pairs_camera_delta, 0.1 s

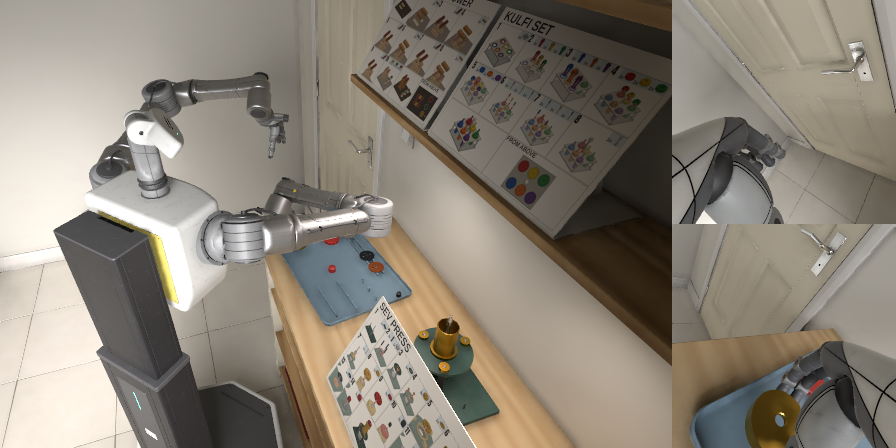R -136 62 1656, -1 81 59, 60 -47 65, 58, tips 13 14 134, 26 88 135, 7 88 135, -11 44 65. L -214 -279 1677, -1 81 59, -16 58 -80, 104, tips 9 10 133, 25 -112 135, 6 -113 135, -11 -113 131. Base. Camera 1083, 1 -81 -59

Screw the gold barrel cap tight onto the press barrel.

R: position x=+26 y=-9 z=-47 rotation rx=-0.3 ry=+4.9 rz=+3.5 grip=-15 thumb thumb_x=+2 thumb_y=+24 thumb_z=-4 index index_x=-1 index_y=-12 index_z=-1 middle middle_x=+0 middle_y=-10 middle_z=-2 ring ring_x=+0 ring_y=+1 ring_z=-3 | L: position x=+0 y=+0 z=-1 | base forward=+0 left=+0 turn_left=+0.0
